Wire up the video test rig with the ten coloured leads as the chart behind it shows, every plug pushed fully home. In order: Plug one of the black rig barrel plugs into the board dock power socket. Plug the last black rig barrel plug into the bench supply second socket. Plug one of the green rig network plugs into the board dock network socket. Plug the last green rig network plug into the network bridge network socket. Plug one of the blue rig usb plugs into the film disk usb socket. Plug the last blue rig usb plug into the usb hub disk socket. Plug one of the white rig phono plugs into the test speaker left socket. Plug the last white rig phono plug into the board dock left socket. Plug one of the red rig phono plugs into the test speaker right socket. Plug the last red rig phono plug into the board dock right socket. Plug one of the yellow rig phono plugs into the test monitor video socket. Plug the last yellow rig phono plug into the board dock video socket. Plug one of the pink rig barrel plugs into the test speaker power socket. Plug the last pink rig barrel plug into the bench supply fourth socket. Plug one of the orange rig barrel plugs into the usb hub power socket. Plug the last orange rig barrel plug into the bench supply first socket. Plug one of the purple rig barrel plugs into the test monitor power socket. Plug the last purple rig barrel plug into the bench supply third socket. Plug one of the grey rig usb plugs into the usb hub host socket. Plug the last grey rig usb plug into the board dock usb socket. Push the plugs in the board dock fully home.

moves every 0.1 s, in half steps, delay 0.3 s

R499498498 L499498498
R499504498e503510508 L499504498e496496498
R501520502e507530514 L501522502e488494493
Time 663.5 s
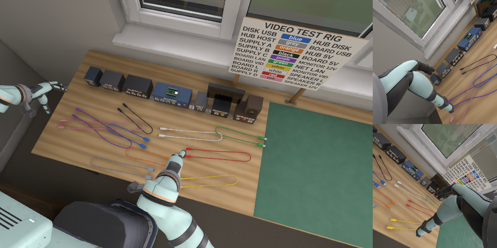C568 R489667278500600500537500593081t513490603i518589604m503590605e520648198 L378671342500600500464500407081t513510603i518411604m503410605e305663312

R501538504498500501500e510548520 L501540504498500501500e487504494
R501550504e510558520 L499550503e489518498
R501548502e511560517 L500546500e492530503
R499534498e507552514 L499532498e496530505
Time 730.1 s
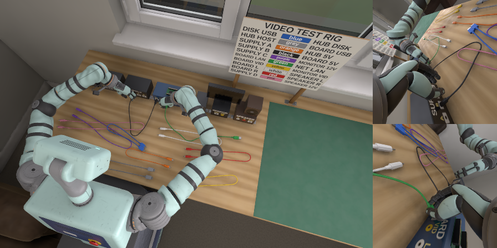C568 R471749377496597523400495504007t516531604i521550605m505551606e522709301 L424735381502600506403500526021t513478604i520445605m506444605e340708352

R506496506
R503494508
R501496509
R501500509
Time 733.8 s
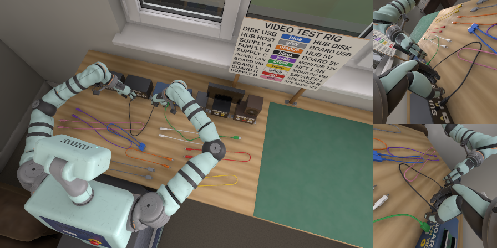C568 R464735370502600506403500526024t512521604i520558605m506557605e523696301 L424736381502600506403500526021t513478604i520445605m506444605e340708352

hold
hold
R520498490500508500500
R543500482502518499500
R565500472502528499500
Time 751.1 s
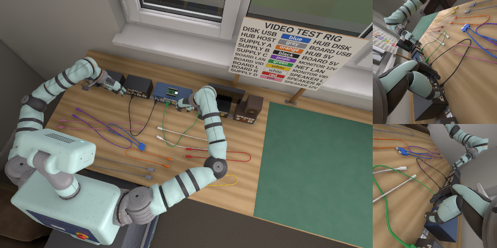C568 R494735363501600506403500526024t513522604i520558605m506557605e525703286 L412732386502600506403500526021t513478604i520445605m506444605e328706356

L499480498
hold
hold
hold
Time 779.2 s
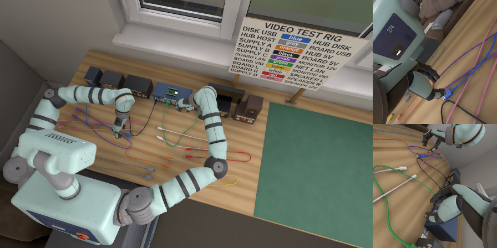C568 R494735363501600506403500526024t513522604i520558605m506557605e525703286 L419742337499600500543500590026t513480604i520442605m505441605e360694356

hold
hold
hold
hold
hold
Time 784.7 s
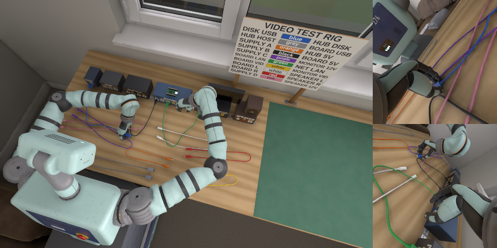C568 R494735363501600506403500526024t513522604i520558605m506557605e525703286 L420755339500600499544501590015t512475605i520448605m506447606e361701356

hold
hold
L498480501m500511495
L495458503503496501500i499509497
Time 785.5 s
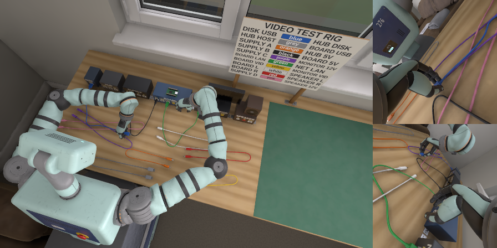C568 R494735363501600506403499526024t513522604i520558605m506557605e525703286 L418747342500600500537500593009t513471604i520451605m505448606e358697357

L442464572500430500500t502481492i499509497m499511495
L441470570501430497500
L441482570501432497500
L441492570500432500500t501481493
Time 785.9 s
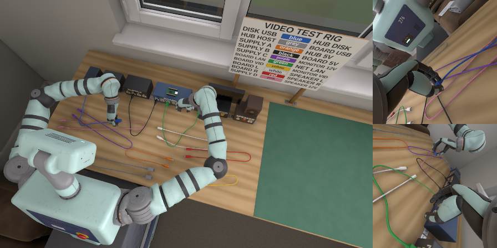C568 R494735363501600506403500526024t513522604i520558605m506557605e525703286 L407738356501600500490500599009t514471604i520451605m505448606e338697358

L443502570500430500500
L443512570502430499500
L442520569502432499500
L446524567502434499500
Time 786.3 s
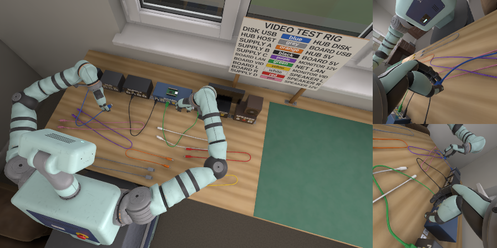C568 R494735363501600506403499526024t513522604i520558605m506557605e525703286 L395736370502600501446500584009t514471604i520451605m505448606e324699356

L457528559503446498500
L471534550503460501500
L486536538503478501500
L499532524502492499500
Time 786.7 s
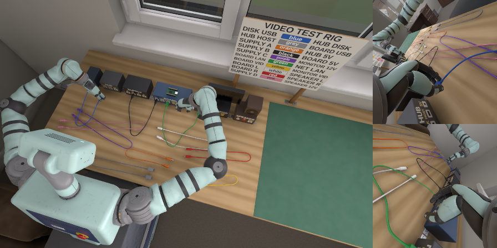C568 R494735363501600506403500526024t513522604i520558605m506557605e525703286 L382742387502600503410501543009t513471604i520451605m505448606e308704349

L502518511
Lt501486495i498506498m500509497
hold
hold
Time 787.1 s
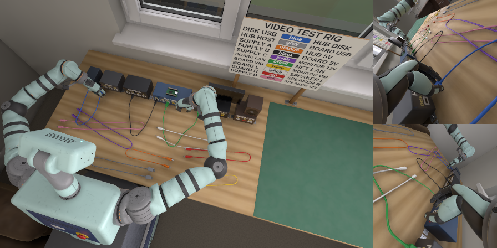C568 R494735363501600506403500526024t513522604i520558605m506557605e525703286 L380749393502600503406501533009t513471604i520451605m505448606e308707349

Lm500509496
hold
hold
hold
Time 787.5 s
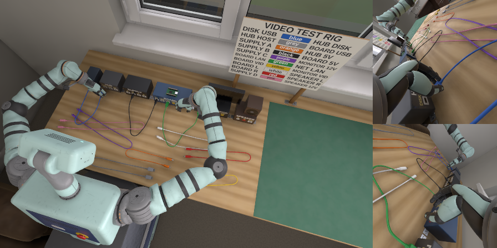C568 R494735363501600506403500526024t513522604i520558605m506557605e525703286 L380749393502600503406500533009t514471604i520450605m505447606e308707349

hold
L501496497
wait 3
L502498511496508501500
L505498523490516499500
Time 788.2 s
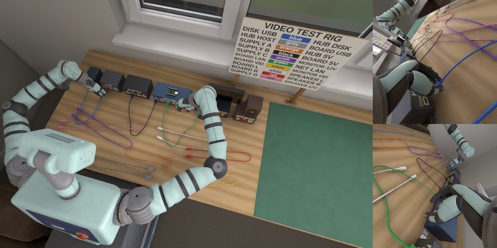C568 R494735363501600506403500526024t513522604i520558605m506557605e525703286 L381749393502600503406500533009t514471604i520450605m505447606e309707349

L506496524490516499500t501485495i499507498
L506496520493512500500t501483494i499508497m500510496
L503496512497506499500t501481493i499509497m500511495
L503496508t501480492i498510496m500512495
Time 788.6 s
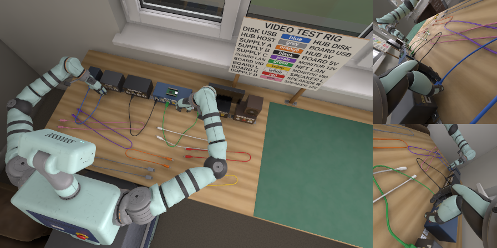C568 R494735363501600506403500526024t513522604i520558605m506557605e525703286 L382749397502600497409503541009t514471604i520450605m505448606e316706353

L502496506t501483493i498508497m499510495
L501496504t501486495i499506498m499509496
L501498504t501484494i499507497m499510495
Lt501482493i498509497m500512495
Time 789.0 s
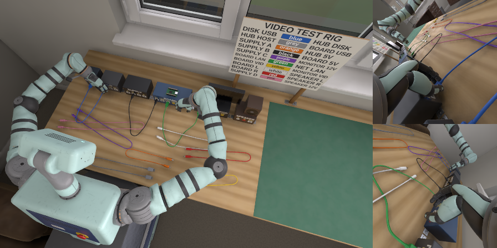C568 R494735363501600506403500526024t513522604i520558605m506557605e525703286 L382749400502600496410504544009t514471604i520451605m506447606e321706354

Lt501480492i498510496
hold
Lt500481492m499513494
Li497510496
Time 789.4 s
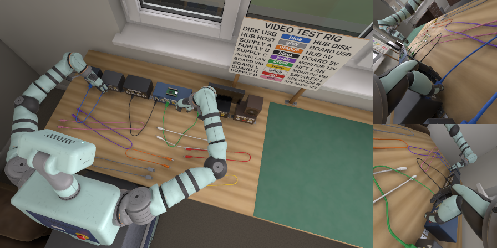C568 R494735363501600506403500526024t513522604i520558605m506557605e525703286 L382749400502600495410504544009t515470604i521450605m506447606e321706355

hold
hold
L497498492
L496498486
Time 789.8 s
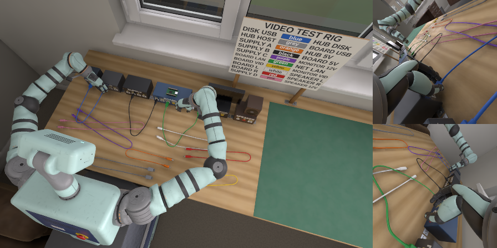C568 R494735363501600506403500526024t513522604i520558605m506557605e525703286 L382749400502600496410504544009t515470604i521450605m507447606e321706355

L495498492
L496496501t501484494i498508497m498511495
L499496506t501486495i499507498m498510496
L502496506
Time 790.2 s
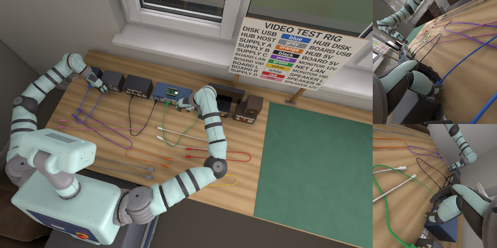C568 R494735364501600506403500526024t513522604i520558605m506557605e525703286 L382749399502600496410504544009t514470604i520451605m506447606e319706354

L502498506
L502498506t500485494i498509497
Lt500483493i498510496m500512495
Lt500481492i497511495m500513494
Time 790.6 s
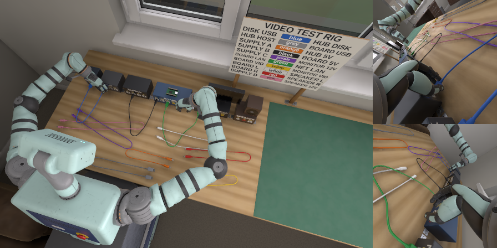C568 R494735363501600506403500526024t513522604i520558605m506557605e525703286 L382749400502600496410504544009t515470604i521450606m505447606e321706355

L498498504i498511496
hold
hold
hold
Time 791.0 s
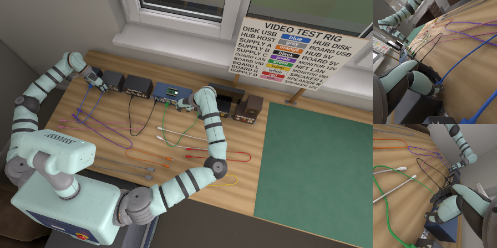C568 R494735363501600506403500526024t513522604i520558605m506557605e525703286 L382749401502600495410504544009t515470604i520450605m505447606e322706355

hold
L497498507
L497498509
L494498513
L494500516t498483493i496512495
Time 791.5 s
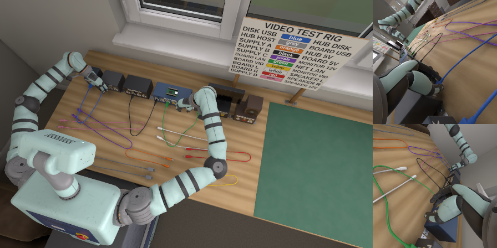C568 R494735363501600506403500526024t513522604i520558605m506557605e525703286 L382749401502600495410504544009t515470604i521450605m506447606e322706355

L491500520t499483493i496512496
L489500519
L490500518
L492500517
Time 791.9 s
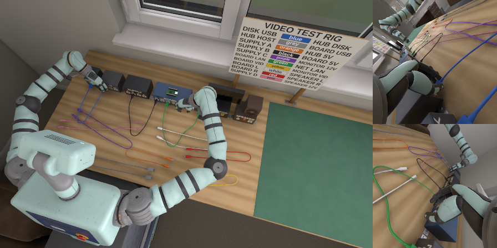C568 R494735363501600506403499526024t513522604i520558605m506557605e525703286 L382749402502600495410504544009t516468604i522448606m506445607e324705355

L495498515
L500500512
L502500503
L502500496
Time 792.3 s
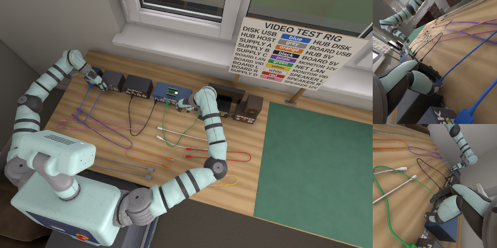C568 R494735363501600506403499526024t513522604i520558605m506557605e525703286 L381749403502600495411505545009t515465603i522446607m507442607e325705356

L501498494
hold
Lt500483492i497512495m499514494
hold
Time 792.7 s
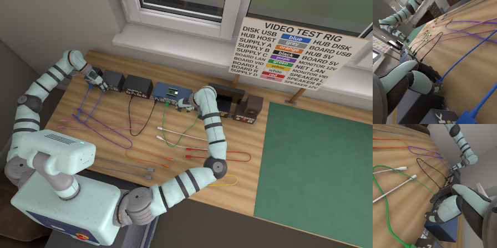C568 R494735363501600506403500526024t513522604i520558605m506557605e525703286 L382749403502600495410504544009t515467603i521447606m506444607e324705355

hold
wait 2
Lt500491497i499506499m500507498
Lt500500501i500500501m500501500
Lt500501500i500499500m500499500
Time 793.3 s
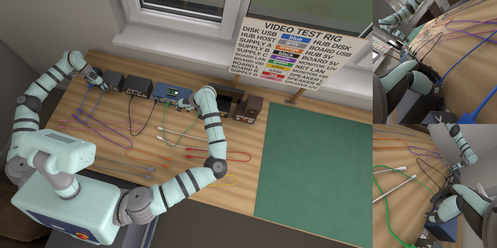C568 R494735363501600506403500526024t513522604i520558605m506557605e525703286 L382749403502600496410504544011t515469604i521446607m506444607e323705355

Lt500501499i499499499m500499499
Lt500502499i499498499m500498499
Lt500503500i499497500m500498500
Lt499509501i499494500m500496499
Lt498508501i499494499m499497499
Lt498507501i499495499m499500499
Li499498499
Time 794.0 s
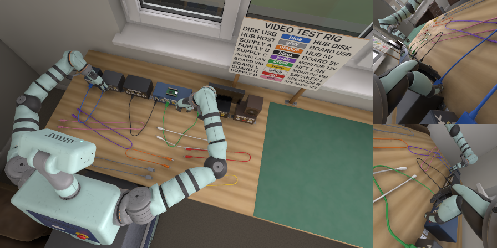C568 R494735363501600506403500526024t513522604i520558605m506557605e525703286 L382749403502600496410504544016t515471603i521444606m506441607e323705355

L499486496t499503500i500501500
L499468491500498500500i500502500m500501499
L500454478504492499500
L504450459510482501500
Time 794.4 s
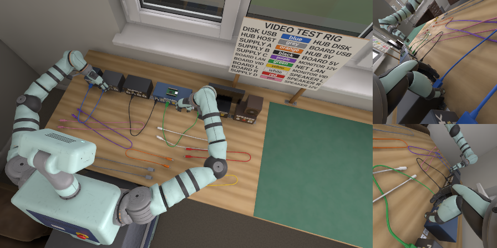C568 R494735363501600506403500526024t513522604i520558605m506557605e525703286 L382749403502600496410504544027t513479604i520439605m505440606e323705355

L507454452512476500500
L507462455509478499500
L505476468506486498500
L503488486502494499500
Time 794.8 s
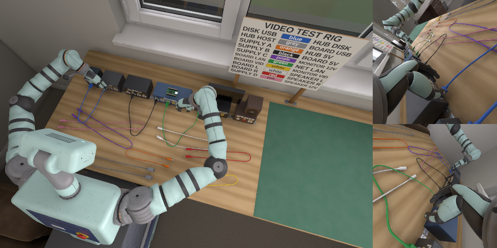C568 R494735363501600506403500526024t513522604i520558605m506557605e525703286 L383739397501600501406501535027t513480604i520441605m505441605e313702352

hold
hold
hold
hold
